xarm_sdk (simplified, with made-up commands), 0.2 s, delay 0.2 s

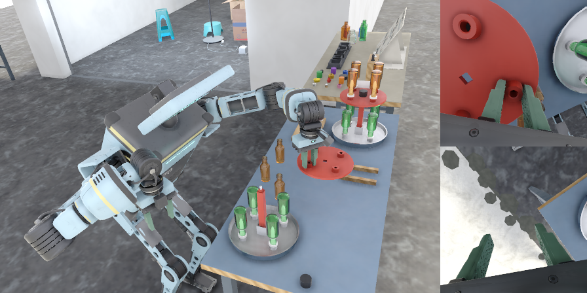R 349 -297 224, 1 0 -100, 25 97 0, 60. L 605 202 194, 0 0 -100, -58 -81 0, 24. Base. Camera 1033 -815 995, -53 65 -54, 81 57 -11
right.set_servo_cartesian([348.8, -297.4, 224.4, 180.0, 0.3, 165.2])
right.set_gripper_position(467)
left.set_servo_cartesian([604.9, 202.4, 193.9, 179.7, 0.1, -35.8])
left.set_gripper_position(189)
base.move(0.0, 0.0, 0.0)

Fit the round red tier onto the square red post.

right.set_servo_cartesian([348.6, -297.4, 224.2, 179.9, 0.3, 165.2])
left.set_servo_cartesian([567.6, 112.8, 233.7, 179.7, 0.2, -36.3])
left.set_gripper_position(0)
base.move(0.1, 0.0, 0.0)
